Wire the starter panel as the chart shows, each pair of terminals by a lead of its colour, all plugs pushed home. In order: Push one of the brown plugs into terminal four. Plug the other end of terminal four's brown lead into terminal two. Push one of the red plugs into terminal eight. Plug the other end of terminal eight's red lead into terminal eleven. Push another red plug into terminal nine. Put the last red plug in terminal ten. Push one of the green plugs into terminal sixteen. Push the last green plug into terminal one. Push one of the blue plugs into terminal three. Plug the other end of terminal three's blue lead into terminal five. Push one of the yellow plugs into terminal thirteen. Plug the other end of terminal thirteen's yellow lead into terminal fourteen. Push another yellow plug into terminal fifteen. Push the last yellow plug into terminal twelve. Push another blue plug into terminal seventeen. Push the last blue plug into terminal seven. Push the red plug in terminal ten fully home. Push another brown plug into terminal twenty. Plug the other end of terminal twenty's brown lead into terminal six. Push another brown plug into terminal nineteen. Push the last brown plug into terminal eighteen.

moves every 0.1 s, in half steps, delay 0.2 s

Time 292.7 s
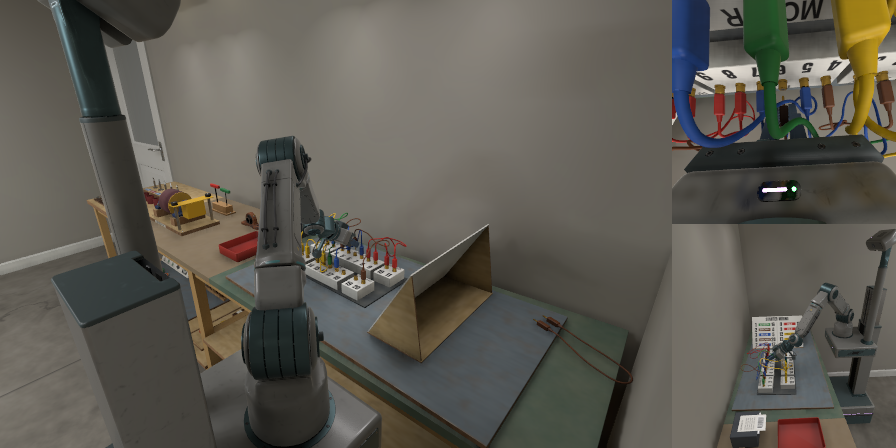C521 R515635537557560556430500571012e473539441

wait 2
R500506500
R500510500
R500512502
R500512500
R500512500
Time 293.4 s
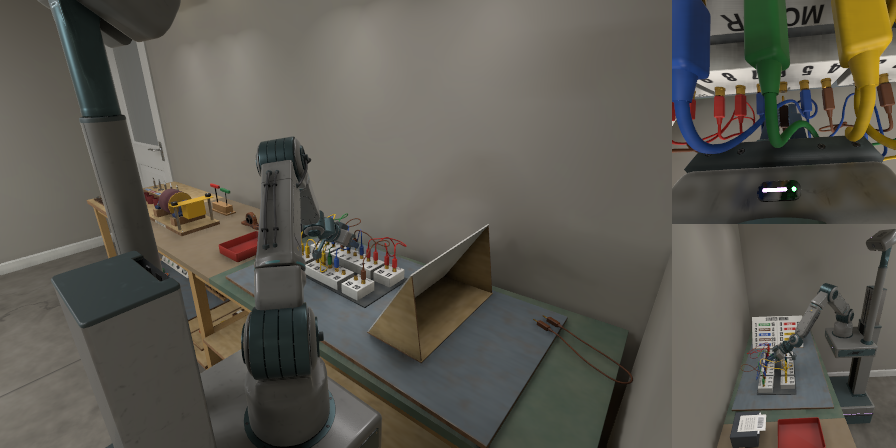C521 R515637537557560556430500571012e472540441

R500514500
hold
hold
R500506500
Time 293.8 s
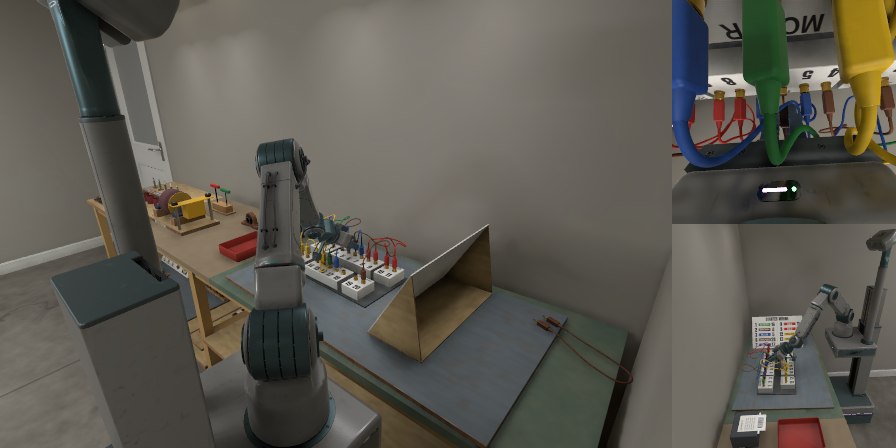C521 R515637537557559557430499571012e472541442

R500498500495500503500
R500498500492500508500
R500498498489500512500
R500502498492500508500
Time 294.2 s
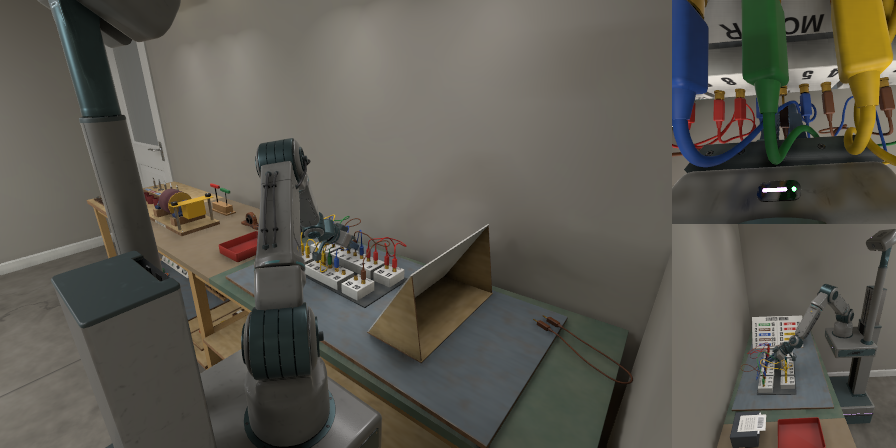C521 R515637537556561555430500571012e473540441

R500506500
R500510502
R500510500
R500508500
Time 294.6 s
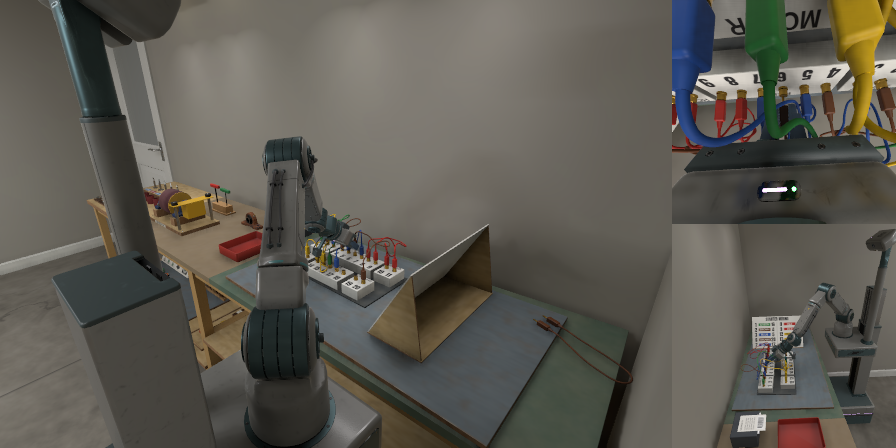C521 R515638537553566552430500571012e476540441

hold
hold
R500514500
R502524500
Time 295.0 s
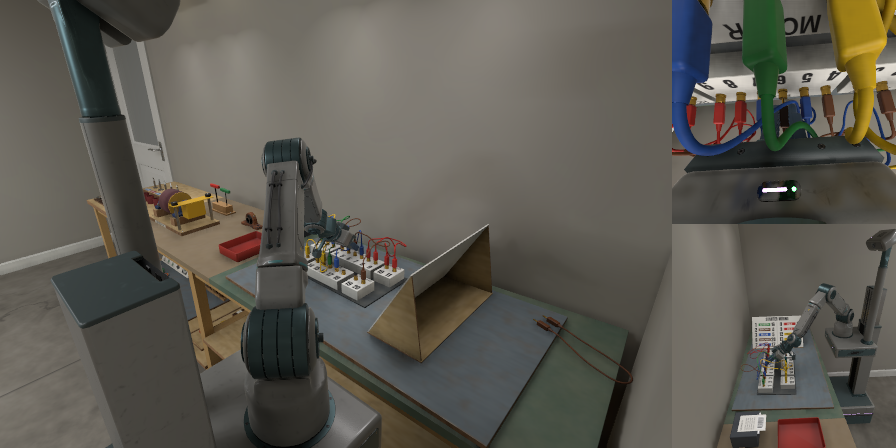C521 R515638537554566553430500571012e476540441

R502530500
R502528500
R502532500
R501534502
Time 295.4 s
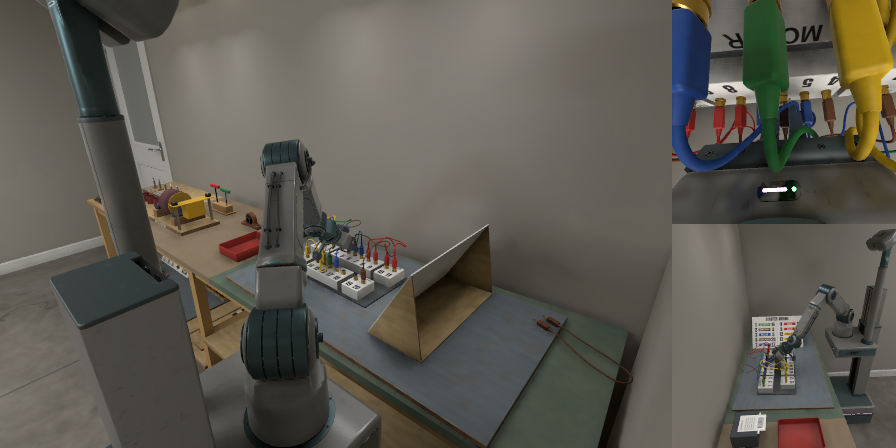C521 R515640537554565553430499572012e474542443

hold
R501524502
R502512500
R502498500
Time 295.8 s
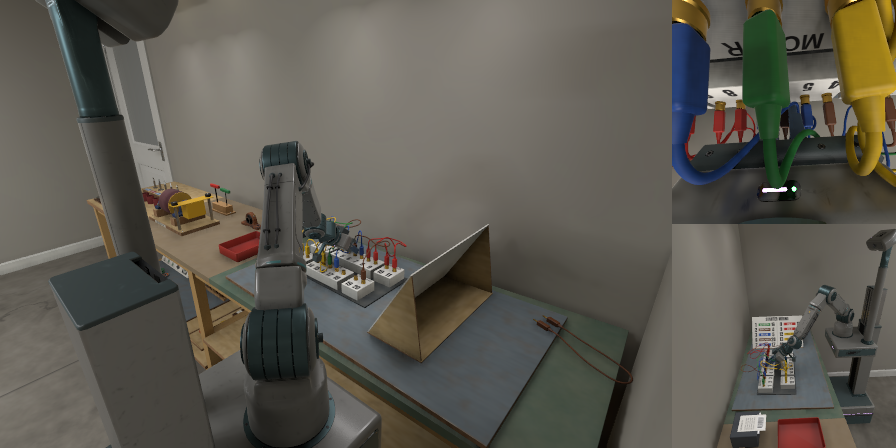C521 R515641537554565553430499572012e474542443

R502496500
hold
hold
R502496500500500500510
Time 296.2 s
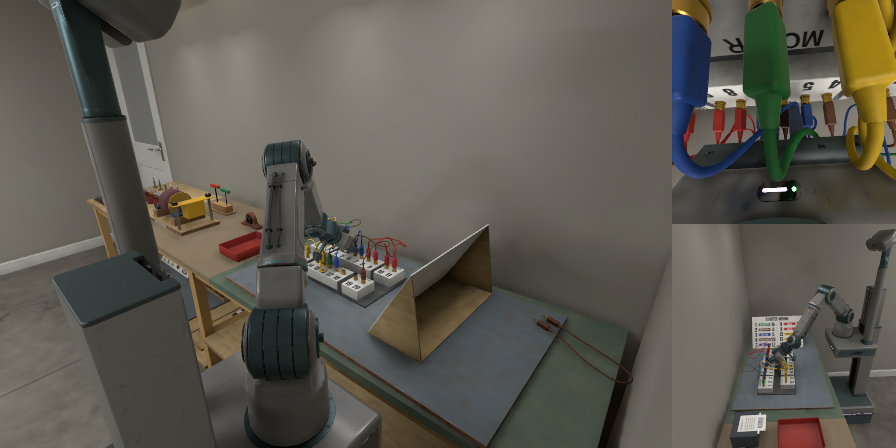C521 R515641537553567552430500571012e475542442

R502496500500500498505
hold
hold
hold
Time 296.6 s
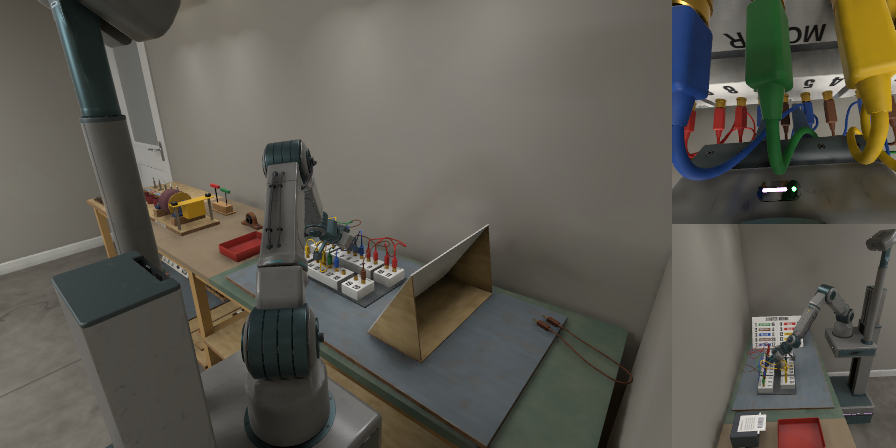C521 R515641537553566553430500571022e475541442

hold
hold
hold
hold
